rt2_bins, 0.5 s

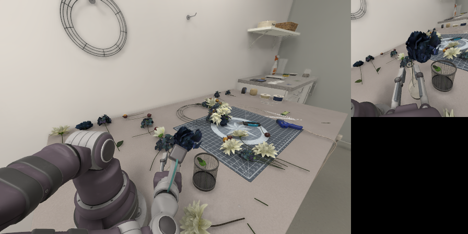R 164 -7 167, 50 85 -18, 86 -50 3, 20. Camera 43 -259 419, 42 80 -43, 88 -47 0

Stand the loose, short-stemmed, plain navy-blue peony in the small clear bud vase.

0 101 83 135 128 128 128 89
